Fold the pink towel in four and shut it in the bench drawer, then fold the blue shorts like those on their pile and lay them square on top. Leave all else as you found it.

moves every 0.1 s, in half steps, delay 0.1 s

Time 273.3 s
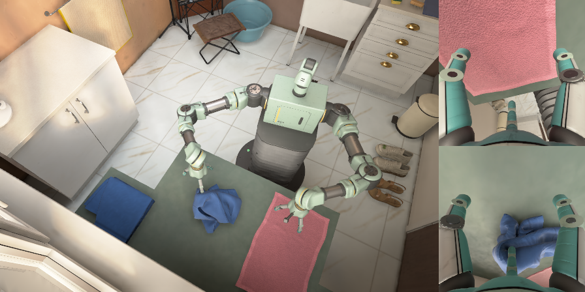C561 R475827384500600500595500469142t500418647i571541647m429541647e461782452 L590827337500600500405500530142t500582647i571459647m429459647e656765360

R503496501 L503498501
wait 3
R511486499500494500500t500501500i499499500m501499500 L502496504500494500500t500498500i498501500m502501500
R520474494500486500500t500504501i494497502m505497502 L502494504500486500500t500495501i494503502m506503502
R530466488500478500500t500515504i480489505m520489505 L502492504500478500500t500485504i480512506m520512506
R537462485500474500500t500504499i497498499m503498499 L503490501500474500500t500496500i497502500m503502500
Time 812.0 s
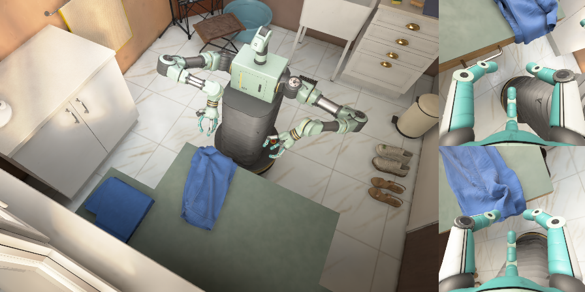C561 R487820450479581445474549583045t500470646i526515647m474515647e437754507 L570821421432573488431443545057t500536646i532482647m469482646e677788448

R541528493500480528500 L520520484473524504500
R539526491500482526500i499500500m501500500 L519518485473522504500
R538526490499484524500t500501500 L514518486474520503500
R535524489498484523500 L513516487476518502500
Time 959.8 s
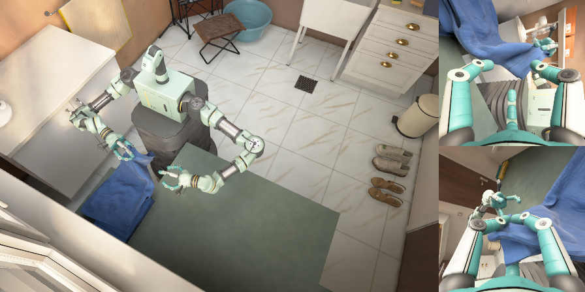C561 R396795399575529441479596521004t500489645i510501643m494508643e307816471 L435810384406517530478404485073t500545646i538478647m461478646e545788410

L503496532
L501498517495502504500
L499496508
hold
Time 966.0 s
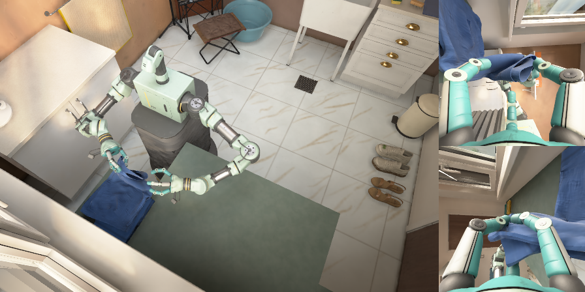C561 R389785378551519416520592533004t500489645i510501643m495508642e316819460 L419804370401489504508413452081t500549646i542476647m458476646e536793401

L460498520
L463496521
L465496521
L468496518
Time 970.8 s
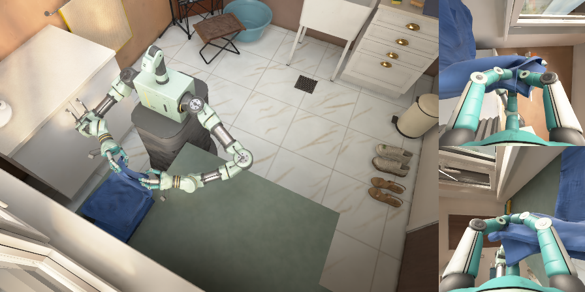C561 R389785378551519416519592533004t500489645i510501643m495508642e316819460 L408804374401485504511415449005t500511643i509498641m491496642e531797396

L505498509t500480488i475512481m526514480
L503498510
Lt500480487m527514479
Li474512480
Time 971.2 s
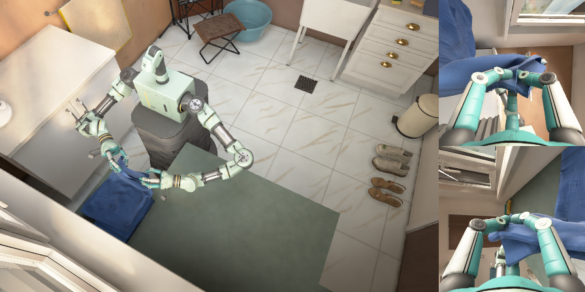C561 R389785378551519416519592533004t500490645i510501643m495508642e316819460 L409804375401485504511415449004t500511643i509498642m491496642e531797397

hold
Lt500479487
L501498504
L502498506
Li474512479m528515478
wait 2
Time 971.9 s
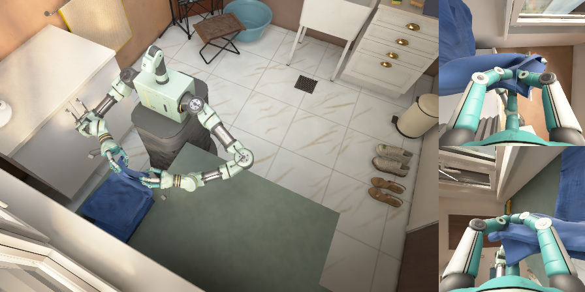C561 R389785378551519416519592533004t500490645i510501643m495508642e316819460 L409804375401485504511415449004t500511643i509498642m491496642e531797397

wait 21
R498496504500498500500 L504494502499500496500
L507488496500500490500
R497494503502496499500 L511482494497502484500
R497494503503494497500 L512476490499502480500
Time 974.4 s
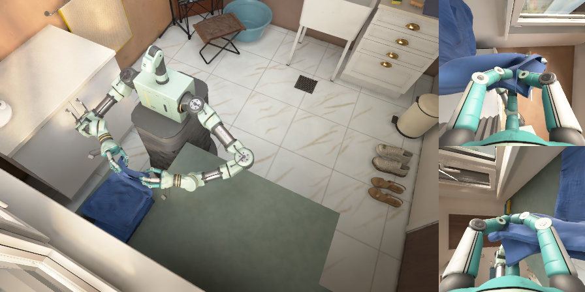C561 R389785378552520417519592534004t500490645i510501643m495508642e316819460 L409804375401487504509414449004t500511643i509498642m491496642e532796397

R497494503504494499500 L512474490499502477500
R495494504504492499500 L513470487498500476500
R495494504504492499500 L511468485498500473500
R495496504503490497500 L513464484498500473500
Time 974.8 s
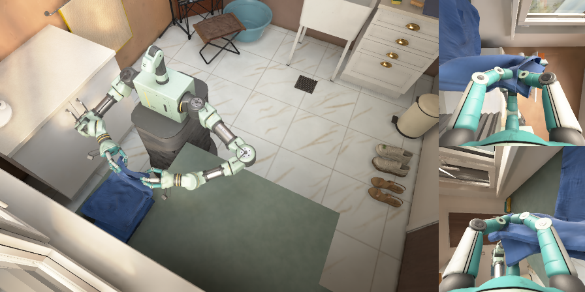C561 R389785378555521419519591536004t500490645i510501643m495508642e316818460 L411800373400498505499414450004t500511643i509498642m491496642e533789398

R495496504503490497500 L510462484499502470500
R495496504503490497500 L508462485499502470500
R495494504504492499500 L506460485499502470500
R497494503506492498500 L506460485497502471500
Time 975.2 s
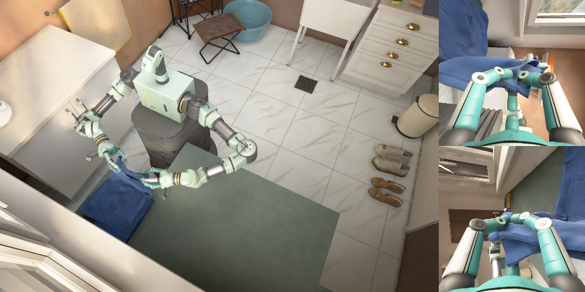C561 R388785378559522423518590539004t500490645i510501643m495508642e315817461 L413796370401514506485414451004t500511643i509498642m491496642e533778399

R497494503504492499500 L504458483497500471500e480434498
R497496503504492499500 L503460485498500473500e479444497
R495496504504492499500 L501462486498500473500e478452495
R495496504504492499500 L501464489498502476500e474454493
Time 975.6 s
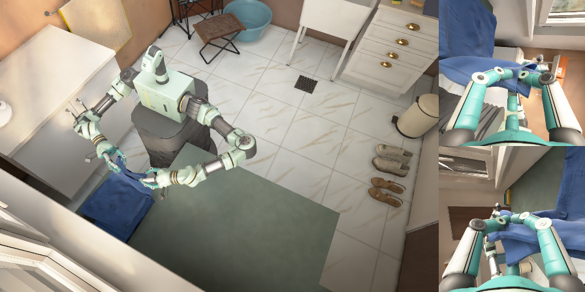C561 R388784378563523426517589542004t500489645i510501643m495508642e315816461 L413790367405529506471417452004t500511643i509498642m491496642e531767399

R495496504503494497500 L501468489498502478500e474458493
R495496504502494499500 L501470492499500483500e478466495
L501478494
Lt500478486
